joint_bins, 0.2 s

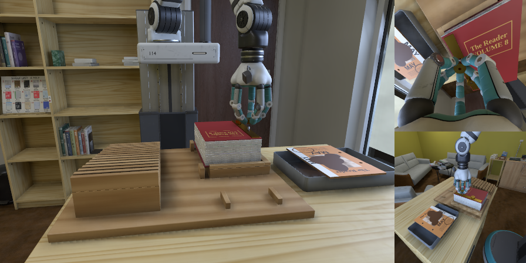R joints -25 43 102 0 35 -168, 540 230 152, 0 0 -100, -97 -23 0, 20, tips 0 -19 146, 18 -6 146, 10 13 147, -11 14 146, -18 -6 145. Torso joints 866. Base. Camera 1215 17 303, -96 10 -26, 10 99 -1

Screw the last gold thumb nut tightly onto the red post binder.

128 130 128 128 127 128 8 128 128 128 128 128 128 128 128 128 128 128 128 128 128 128 128 128 128 128
